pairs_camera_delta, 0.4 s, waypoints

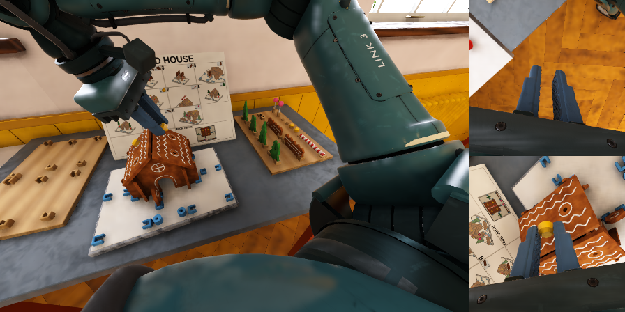R -155 -64 322, 24 48 85, -5 88 -48, 17. L -500 69 33, -1 74 68, 79 42 -45, 15. Base. Head -32 43. Camera 365, 0 -73 -68

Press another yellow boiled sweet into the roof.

R: position x=-28 y=+18 z=-1 rotation rx=+0.3 ry=+0.0 rz=+0.1 grip=-4 | L: position x=+0 y=-1 z=+0
